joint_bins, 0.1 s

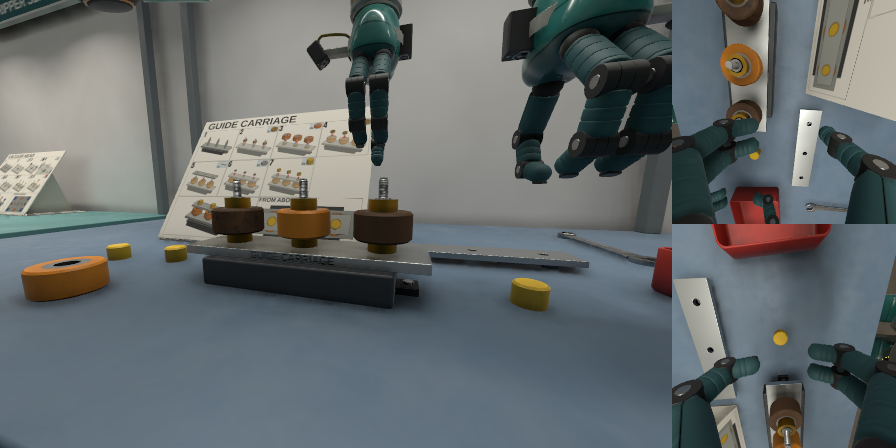R joints 126 61 -74 113 -68 94 80, 423 -95 109, -6 -1 -100, -100 -1 6, 46, tips 0 -32 130, 12 31 130, -12 31 131. L joints 132 53 -75 93 -69 98 72, 495 66 152, -2 -1 -100, 100 1 -2, 63, tips 0 48 145, 12 -33 134, -12 -33 134. Torso joints 370. Base. Camera 183 25 102, 95 27 -14, 27 -96 0

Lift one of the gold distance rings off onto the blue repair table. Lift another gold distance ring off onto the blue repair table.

133 115 123 120 128 124 133 93 128 128 128 128 128 128 128 128 128 127 143 129 142 131 128 127 108 128 126 125 128 129 127 128 129 127 128 128 128 128
